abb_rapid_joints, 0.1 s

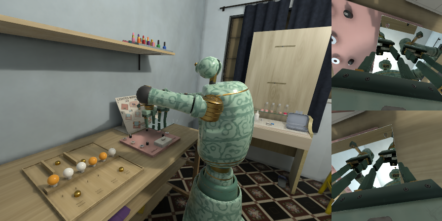R joints 84 37 -70 115 120 -120 131, 469 -126 111, 4 11 -99, -28 -95 -12, 64. L joints 112 15 -105 90 128 -85 81, 509 8 111, -3 -13 -99, -27 -95 13, 64. Torso joints 232. Base. Camera 66 972 500, 31 -91 -26, -94 -34 5
T_ROB_R: MoveAbsJ [83.9,37.5,-69.5,114.8,120.5,-119.9,130.5], vmax, fine, tool0;
T_ROB_R: g_MoveTo 63.5;
T_ROB_L: MoveAbsJ [112.4,15.2,-104.9,90.4,128.0,-84.6,80.7], vmax, fine, tool0;
T_ROB_L: g_MoveTo 63.6;
Set_torso [232.0];
Set_base [0.0,0.0,0.0];

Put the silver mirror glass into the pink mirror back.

T_ROB_R: MoveAbsJ [85.0,29.3,-70.3,108.7,118.0,-118.6,131.4], vmax, fine, tool0;
T_ROB_R: g_MoveTo 61.6;
T_ROB_L: MoveAbsJ [111.8,21.3,-104.1,91.8,128.8,-85.2,76.3], vmax, fine, tool0;
T_ROB_L: g_MoveTo 61.6;
